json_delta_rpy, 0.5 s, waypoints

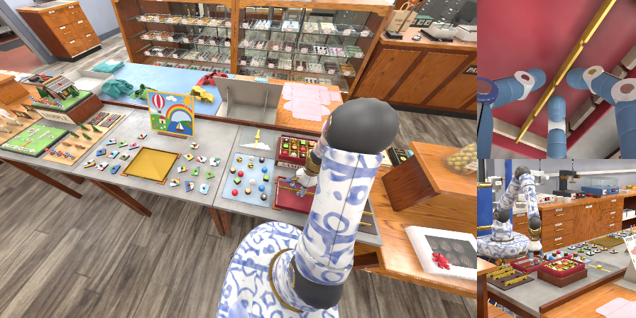R 415 -29 21, -6 3 -100, 100 0 -6, 23, tips 0 -20 146, 17 10 146, -16 10 146. Base. Camera 13 169 715, 59 14 -80, 23 -97 0

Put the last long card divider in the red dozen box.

{"arm": {"position": {"x": -8.9, "y": -50.3, "z": 51.1}, "rotation": {"roll": -0.3, "pitch": 0.1, "yaw": 0.0}, "grip": 0.18, "thumb": {"thumb_x": 0.0, "thumb_y": -0.8, "thumb_z": 0.0}, "index": {"index_x": 1.6, "index_y": 0.8, "index_z": 0.2}, "middle": {"middle_x": -1.3, "middle_y": 0.7, "middle_z": 0.1}}, "base": {"forward": 0.2, "left": 0.0, "turn_left": 0.0}}
